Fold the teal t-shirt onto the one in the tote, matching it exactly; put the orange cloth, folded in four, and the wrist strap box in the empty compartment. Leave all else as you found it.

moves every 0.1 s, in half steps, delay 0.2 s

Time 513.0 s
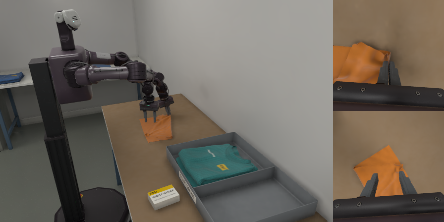C524 R464686627500600500402500521046e457588559 L493711705521598506593479530002e414605707

hold
hold
hold
R497502500500504500500 L498498501500500500510
R494504499500508500500 L500498500500500500509
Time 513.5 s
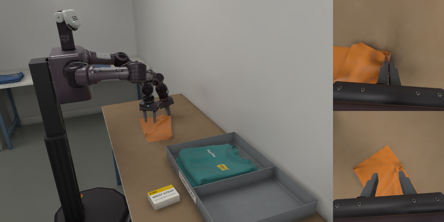C524 R464686627499600500403500523046e457588559 L494712705521597507593478530002e414605707

R494506499502512499500e499500508 L500498500
R494506502502516499500 L500496500500500500519
R492508503500520500500 L500496500
R491512502499524498500 L499496498500500500514
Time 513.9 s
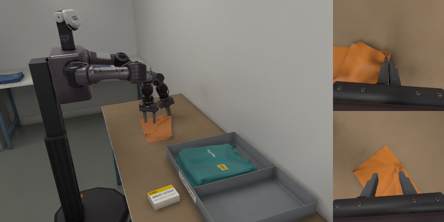C524 R464688627500600500405500531046e457589559 L494712705521598507593478530007e414606706

R491510502499524498500 L497488500
R488510501500524500500 L497480500500500500505
R490510503502526499500 L494476499
R491510505502526499500 L490474497500500503500
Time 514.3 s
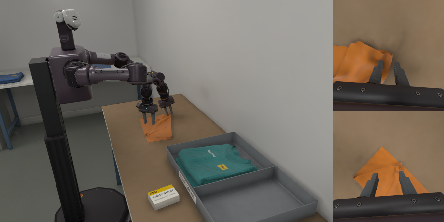C524 R462690627500600500412500547046e457591560 L495710705521598507593478530029e414605705

R491510505500524500500 L482472496498500507500
R492510506500524500500 L472470494496500508505
R492510506500524500500 L461470492496500511500
R492510506500524500500 L454470493496500511500
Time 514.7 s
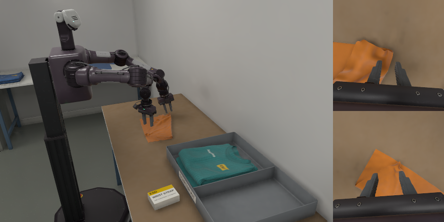C524 R461693628500600500422500563046e457594561 L493705704518598506593481531034e414602708

R492510506500524500500 L451472490496500511500
R489512506500524500500 L450476491497500512500
R490512503500520500500 L453484491495500514500
R491510502500518500500 L455488492495500514500
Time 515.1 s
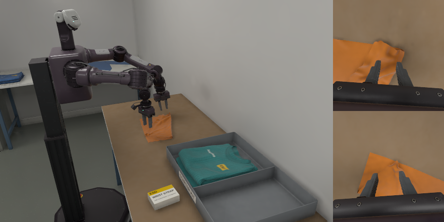C524 R459695630500600500436500577046e457597562 L483699703510599503595490531034e411596714

R493506501500514500500 L464490493496500511500
R496504501502508499500 L474492495498500507500
R496502501502504499500 L485496497
R497500500500502500500
